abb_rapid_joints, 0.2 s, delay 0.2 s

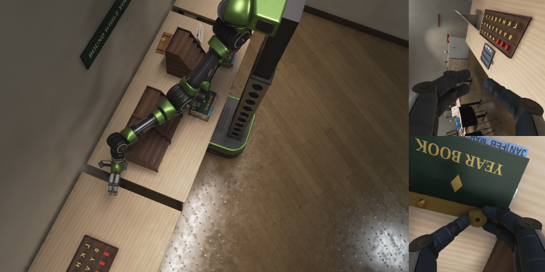R joints -81 32 42 -19 -108 -28, 190 260 83, 1 1 -100, -32 95 1, 16, tips 0 -18 144, 12 16 146, -12 15 145. L joints 59 38 55 -18 -71 47, 358 923 300, -19 91 -37, 13 -35 -93, 18, tips 0 18 146, 12 -17 147, -12 -17 147. Torso joints 836. Base. Camera -12 1059 1723, 5 -35 -94, -94 -33 7
T_ROB_R: MoveAbsJ [-81.1,32.1,41.6,-18.6,-108.4,-27.8], vmax, fine, tool0;
T_ROB_R: g_MoveTo 15.7;
T_ROB_R: Set_thumb [0.0,-17.6,144.1];
T_ROB_R: Set_index [11.5,15.8,145.8];
T_ROB_R: Set_middle [-11.5,14.7,145.5];
T_ROB_L: MoveAbsJ [59.3,38.4,55.1,-18.0,-71.4,46.9], vmax, fine, tool0;
T_ROB_L: g_MoveTo 17.8;
T_ROB_L: Set_thumb [0.0,17.8,145.8];
T_ROB_L: Set_index [11.5,-17.0,146.9];
T_ROB_L: Set_middle [-11.5,-17.2,146.7];
Set_torso [835.8];
Set_base [0.0,0.0,0.0];

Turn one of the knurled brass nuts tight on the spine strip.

T_ROB_R: MoveAbsJ [-75.7,35.3,35.9,7.6,-110.2,11.3], vmax, fine, tool0;
T_ROB_R: g_MoveTo 1.3;
T_ROB_R: Set_thumb [0.0,-4.1,138.8];
T_ROB_R: Set_index [11.5,5.9,141.7];
T_ROB_R: Set_middle [-11.5,5.9,141.9];
T_ROB_L: MoveAbsJ [59.3,38.4,55.2,-18.0,-71.4,46.9], vmax, fine, tool0;
T_ROB_L: g_MoveTo 17.6;
T_ROB_L: Set_thumb [0.0,17.9,146.0];
T_ROB_L: Set_index [11.5,-17.4,146.5];
T_ROB_L: Set_middle [-11.5,-17.1,146.7];
Set_base [-0.1,0.1,0.0];
